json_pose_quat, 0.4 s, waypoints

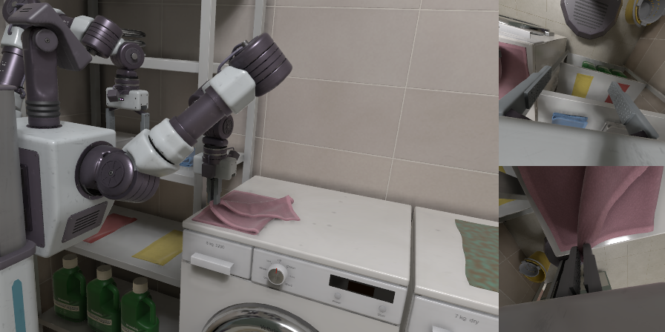R 355 -268 54, 4 -1 -100, 0 -100 1, 8. L 309 -11 209, 0 0 -100, 0 100 0, 104. Camera -540 -722 445, 90 36 -26, 39 -92 8
{"right": {"position": [0.355, -0.268, 0.054], "rotation": [0.004, 1.000, 0.002, 0.019], "gripper": 0.008}, "left": {"position": [0.309, -0.011, 0.209], "rotation": [0.001, 0.001, -1.000, -0.001], "gripper": 0.104}}

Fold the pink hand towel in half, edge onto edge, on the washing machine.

{"right": {"position": [0.352, -0.263, 0.040], "rotation": [0.041, 0.999, 0.002, 0.014], "gripper": 0.005}, "left": {"position": [0.309, -0.010, 0.209], "rotation": [0.000, 0.001, -1.000, 0.000]}}
